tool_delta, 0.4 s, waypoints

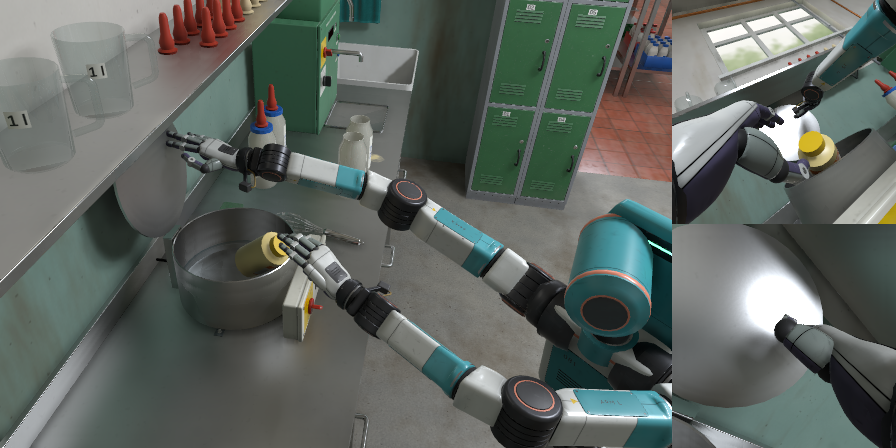R -330 701 1185, -70 69 20, -66 -73 19, 39, tips 52 88 65, 25 133 100, 4 150 97, -16 135 101, -36 117 86. L -53 769 933, -69 45 57, 35 89 -28, 74, tips 27 -19 123, 24 -103 119, 3 -113 120, -14 -123 110, -33 -111 92. Camera 993, 2 58 81, 100 -3 0

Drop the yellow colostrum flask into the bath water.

R499497504502500500502t501500500i500500500m500504493r500500500l500500500 L500501502498500500517t486500500i500479489m501484494r500501500l501501500
